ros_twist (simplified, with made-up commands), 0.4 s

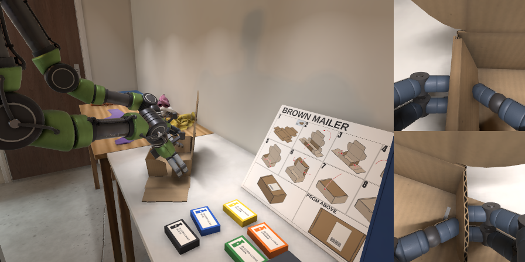R 508 -98 806, 45 -18 -87, -16 -98 12, 0, tips 0 -7 127, 12 9 130, -12 6 130. L 626 104 819, 62 -32 -72, -56 -82 -11, 19, tips 0 22 135, 12 -15 127, -12 -13 125. Base. Camera 139 -773 1222, 51 80 -32, 84 -54 -1

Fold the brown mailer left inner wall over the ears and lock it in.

right_twist: {linear: {x: 0.000, y: 0.000, z: 0.000}, angular: {x: 0.00, y: 0.00, z: 0.00}}
right_gripper: {position: 0.000}
right_thumb: {thumb_x: 0.000, thumb_y: 0.000, thumb_z: 0.000}
right_index: {index_x: 0.000, index_y: 0.000, index_z: 0.000}
right_middle: {middle_x: 0.000, middle_y: 0.000, middle_z: 0.000}
left_twist: {linear: {x: 0.006, y: 0.009, z: -0.009}, angular: {x: 0.34, y: -0.22, z: -0.01}}
left_gripper: {position: 0.000}
left_thumb: {thumb_x: 0.000, thumb_y: -0.014, thumb_z: -0.016}
left_index: {index_x: 0.000, index_y: 0.028, index_z: -0.005}
left_middle: {middle_x: 0.000, middle_y: 0.027, middle_z: -0.006}
cmd_vel: {linear: {x: 0.000, y: 0.000}, angular: {z: 0.000}}
